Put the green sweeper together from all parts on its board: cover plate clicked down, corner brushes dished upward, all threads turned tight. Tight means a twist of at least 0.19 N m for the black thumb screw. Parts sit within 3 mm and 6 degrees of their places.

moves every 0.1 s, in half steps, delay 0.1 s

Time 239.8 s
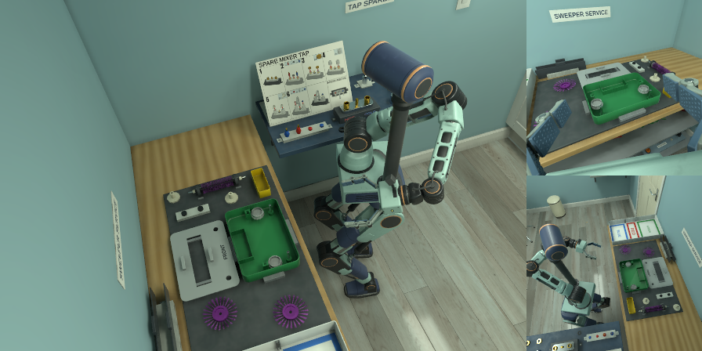C548 R539801480404526510504477597138e634758553

hold
R500496500
R500484500e500484500
R500468500e500466500
R500456500e500456500
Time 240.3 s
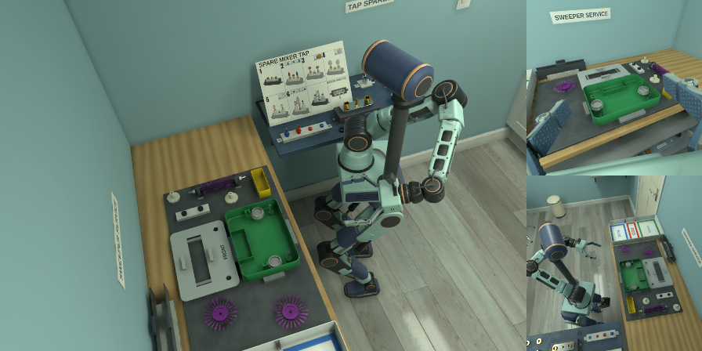C548 R539798480404526510504477597138e634757553

R500448500e498452502
R500448500e498452502
R500454500e500456500
R500460500e500458500
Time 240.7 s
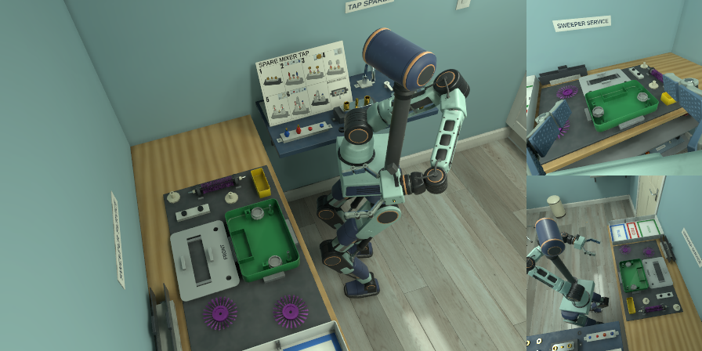C548 R539787480404526510504477597138e633747553

R500460500e500458500
R500460500e500460500
R500464500e502464500
R500474500e504468496
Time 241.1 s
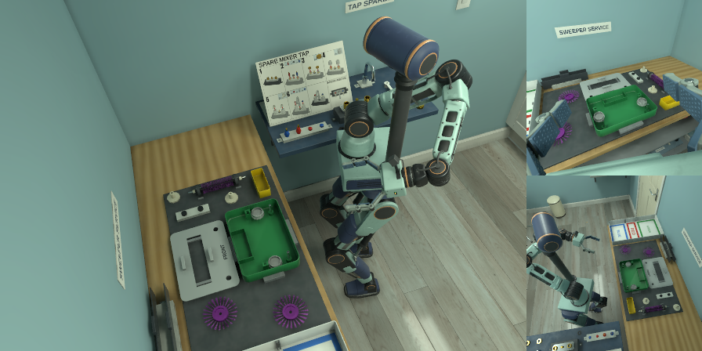C548 R539778480404526510504477597138e633737553

hold
hold
hold
hold
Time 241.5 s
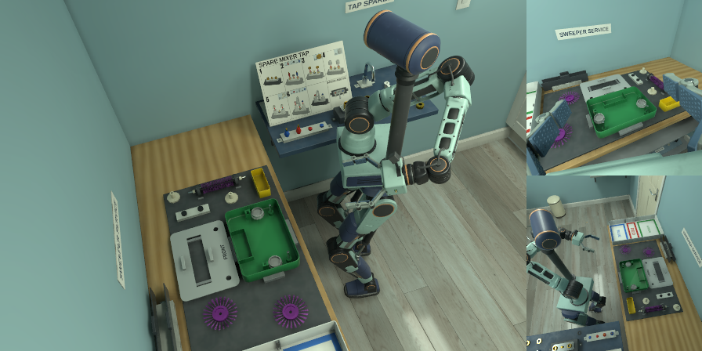C548 R539776480404526510504477597138e634733553

hold
B499501502
B492504511
B481509528
B469513545
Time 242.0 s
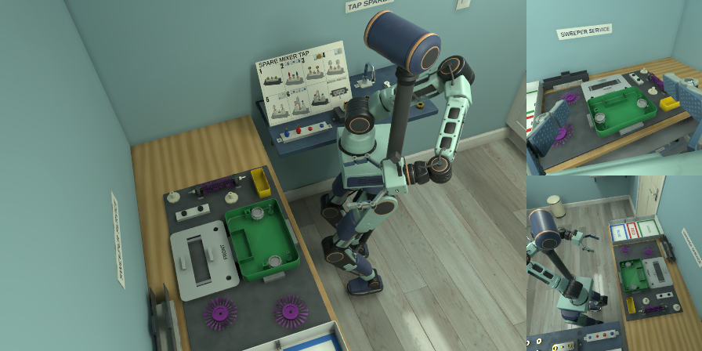C548 R540776480404526509503477597138e635733553

B461517557
B458518562
B459518561
B465516552
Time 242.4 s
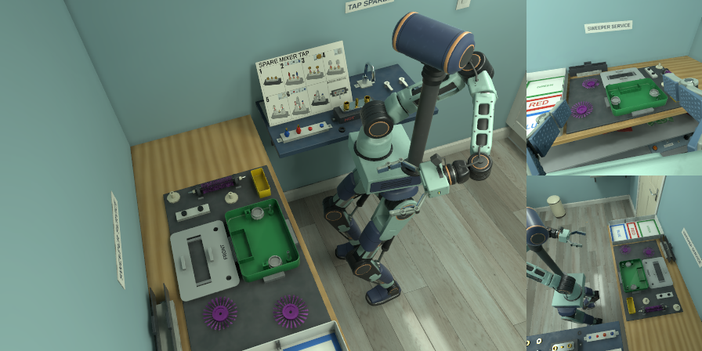C548 R572776469404526493487477596138e653733557

B474512539
B486506521
hold
hold
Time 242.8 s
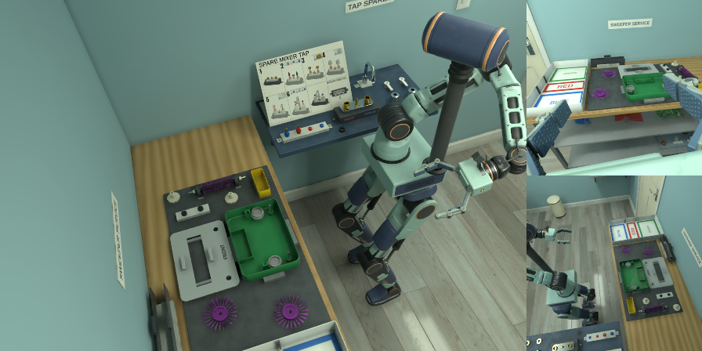C548 R598776465405526481475477594138e666733562

hold
hold
hold
hold
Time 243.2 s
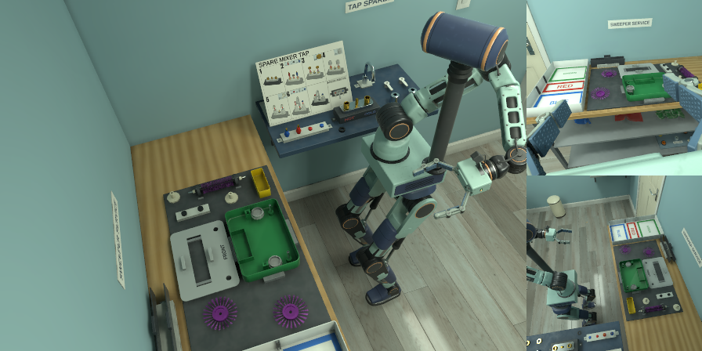C548 R596776466405526482476477594138e666733562

R508474500492500498500
R516454497486500499500
R512464499490500499500e480476507
Re470460494
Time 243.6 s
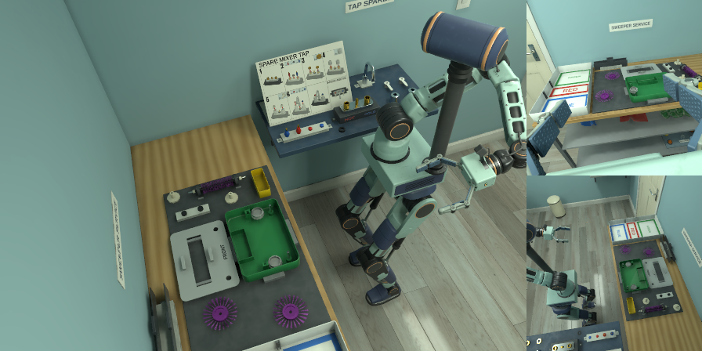C548 R599770465405526480475483595138e665732564

R500500498e465456488
Re463458484
R506488500496500500460e463462490
R522440495480500495460e467468512
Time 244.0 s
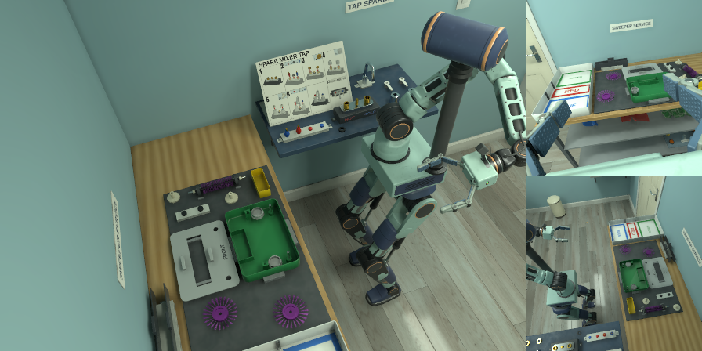C548 R599769465405525480475484596138e658724562

R540390492463498492460
R550364491453498489460
R551358489447498487460
R549354487441500485464
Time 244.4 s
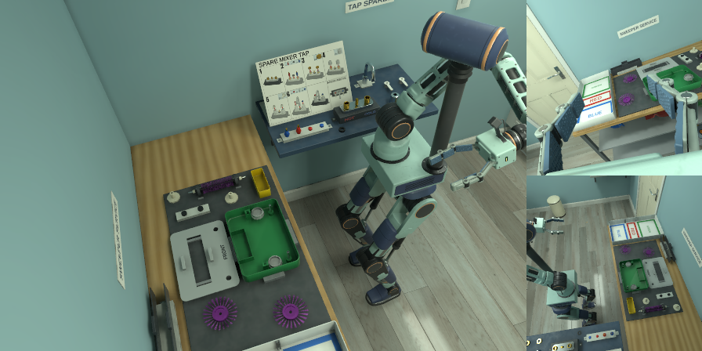C548 R608745463408526471474514596095e651718567

R547352487437500482500
R545348485433498478500
R539348488430498474500
R531350488426498468500
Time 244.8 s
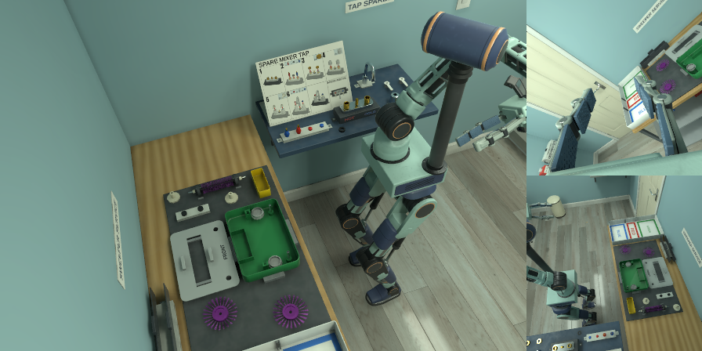C548 R618713461412524458480560578066e649717570

R522346491420498462500
R506344496415498453500
R490352499413498447500
R476366499414496439500
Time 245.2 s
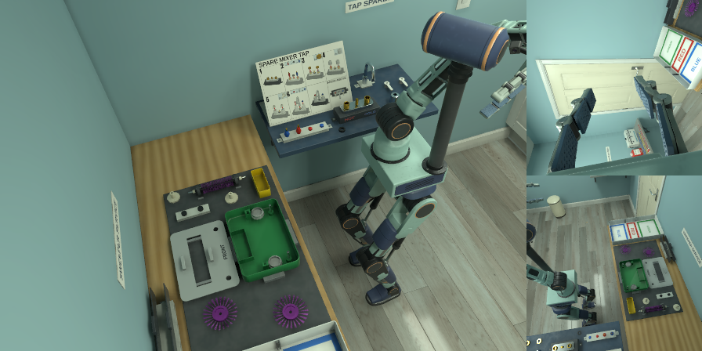C548 R621685459419523446502593537066e647714565

R468388498418494433500
R460410498422494426500
R454428501425496422500
R440442509431498418500
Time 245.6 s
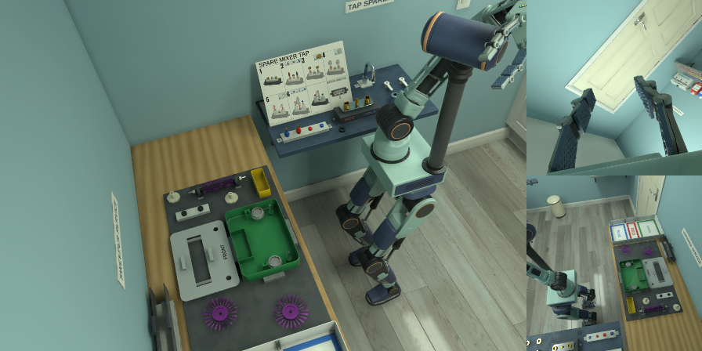C548 R613658459435524428557578475066e638708563

R423454520439502417500
R392470534447512421500
R368486546456520428500
R361502552465526444500
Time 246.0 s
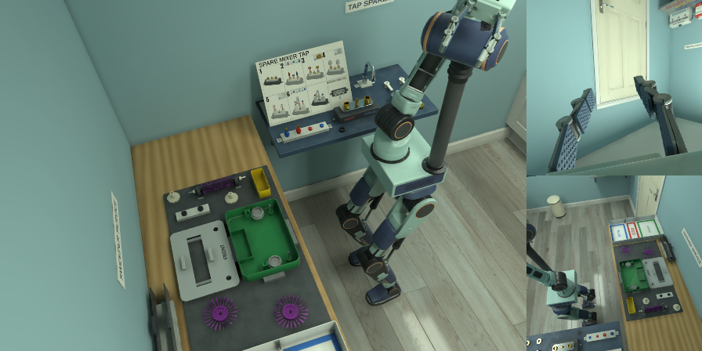C548 R597650463446526420584522451066e628703569

R359516558473532453500e484498529
R359528562478536459500e491500521
R359536562480538465500
R363542564482538469500
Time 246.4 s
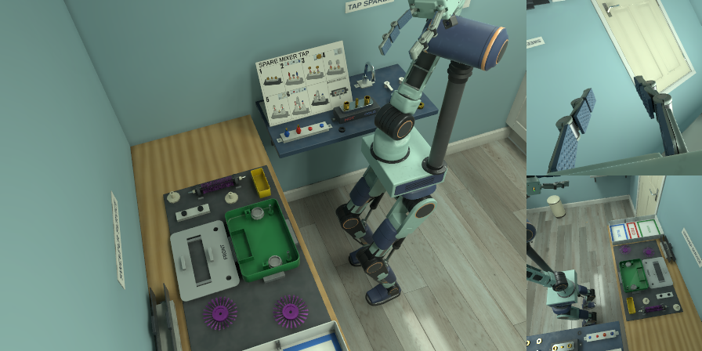C548 R562654477439532427568474432066e623703575

R369548565482540469500
R367556566482542471500
R375562561482542473500e499498488
R377572559480542473500e495496486
